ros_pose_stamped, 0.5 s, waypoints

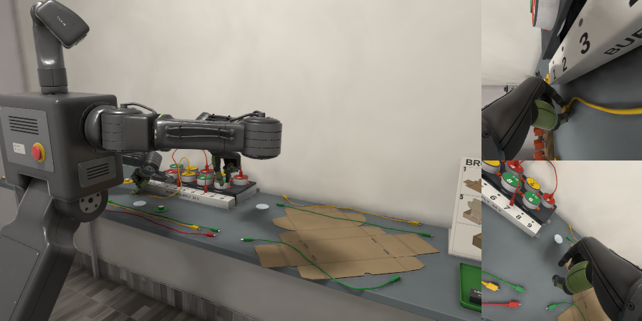R 410 -256 972, 0 -8 -100, 100 0 0, 9, tips 15 30 124, 15 64 125, 7 43 74, -10 40 66, -21 39 60. L 490 258 814, -31 53 -79, -85 -53 -2, 1, tips 15 -35 124, 16 -58 125, 7 -44 69, -10 -40 62, -21 -39 56. Base. Camera -524 -866 1339, 83 49 -26, 51 -86 0
right_pose: {position: {x: 0.4105, y: -0.2565, z: 0.9717}, orientation: {x: 0.708, y: 0.705, z: -0.028, w: 0.026}}
right_gripper: {position: 0.0090}
right_thumb: {thumb_x: 0.0152, thumb_y: 0.0296, thumb_z: 0.1241}
right_index: {index_x: 0.0154, index_y: 0.0638, index_z: 0.1249}
right_middle: {middle_x: 0.0066, middle_y: 0.0434, middle_z: 0.0738}
right_ring: {ring_x: -0.0101, ring_y: 0.0400, ring_z: 0.0661}
right_little: {little_x: -0.0211, little_y: 0.0393, little_z: 0.0596}
left_pose: {position: {x: 0.4899, y: 0.2577, z: 0.8140}, orientation: {x: -0.831, y: 0.454, z: 0.277, w: 0.165}}
left_gripper: {position: 0.0010}
left_thumb: {thumb_x: 0.0148, thumb_y: -0.0354, thumb_z: 0.1243}
left_index: {index_x: 0.0161, index_y: -0.0585, index_z: 0.1252}
left_middle: {middle_x: 0.0066, middle_y: -0.0443, middle_z: 0.0694}
left_ring: {ring_x: -0.0095, ring_y: -0.0401, ring_z: 0.0617}
left_little: {little_x: -0.0206, little_y: -0.0391, little_z: 0.0556}
base: {forward: 0.0000, left: 0.0000, turn_left: 0.000}

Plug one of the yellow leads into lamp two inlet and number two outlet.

right_pose: {position: {x: 0.4106, y: -0.2565, z: 0.9717}, orientation: {x: 0.707, y: 0.706, z: -0.027, w: 0.026}}
right_gripper: {position: 0.0088}
right_thumb: {thumb_x: 0.0153, thumb_y: 0.0297, thumb_z: 0.1241}
right_index: {index_x: 0.0153, index_y: 0.0636, index_z: 0.1248}
right_middle: {middle_x: 0.0066, middle_y: 0.0435, middle_z: 0.0739}
right_ring: {ring_x: -0.0103, ring_y: 0.0401, ring_z: 0.0652}
right_little: {little_x: -0.0208, little_y: 0.0393, little_z: 0.0598}
left_pose: {position: {x: 0.4904, y: 0.2521, z: 0.8349}, orientation: {x: -0.837, y: 0.472, z: 0.241, w: 0.137}}
left_gripper: {position: 0.0005}
left_thumb: {thumb_x: 0.0158, thumb_y: -0.0419, thumb_z: 0.1224}
left_index: {index_x: 0.0171, index_y: -0.0520, index_z: 0.1232}
left_middle: {middle_x: 0.0066, middle_y: -0.0443, middle_z: 0.0653}
left_ring: {ring_x: -0.0098, ring_y: -0.0414, ring_z: 0.0584}
left_little: {little_x: -0.0209, little_y: -0.0406, little_z: 0.0532}
